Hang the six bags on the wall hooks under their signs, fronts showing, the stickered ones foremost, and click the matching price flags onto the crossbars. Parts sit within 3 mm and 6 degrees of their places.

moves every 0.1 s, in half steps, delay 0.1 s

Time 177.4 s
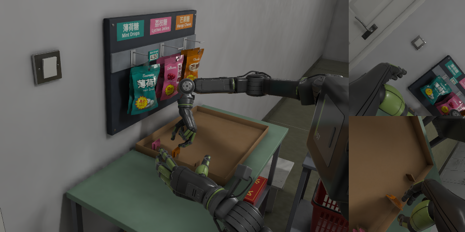C524 R511652527447582478579538452027t515525624i524568625m506568625r490540566l479539559e589594555 L512601421493497600599511507096t515512623i521394624m504394625r487393622l472396602e598647348

R505520496
R505530494501498502500
R506536494
R505532496500498500500
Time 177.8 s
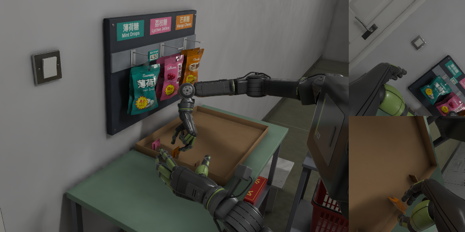C524 R511657526446581477579539453027t515525624i524568625m506568625r490540566l479539559e589595555 L512601421493497600599511507096t515512623i521394624m504394625r487393622l472396602e599646347

R503528497
R501520497
R502512499
R502504499
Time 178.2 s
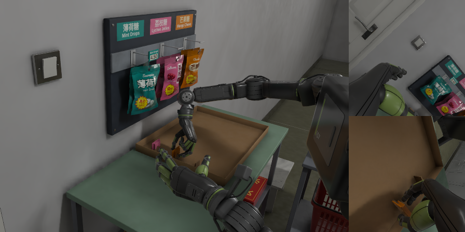C524 R512663526447581477580539454027t515525624i524568625m506568625r490540566l479539559e589598554 L512601421493497600599511507096t515512623i521394624m504394625r487393622l472396602e599646347

hold
hold
Rt500504500i500495500m500495500
hold
Rt500504500i500495500m500495500
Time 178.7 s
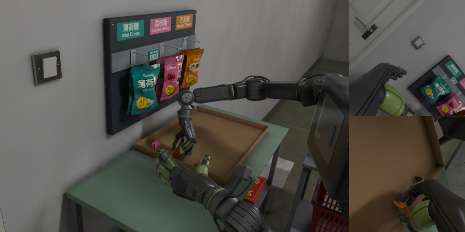C524 R512664526447581477580539454023t515527624i524566625m506566626r490540566l479539559e588598553 L512601421493497600599511507096t515512623i521394624m504394625r487393622l472396602e598646347

Rt500503500i500495500m500495500
Rt500503500i500495500m500495500
Ri500495500m500494500
Rt499503501i499495500m500494500
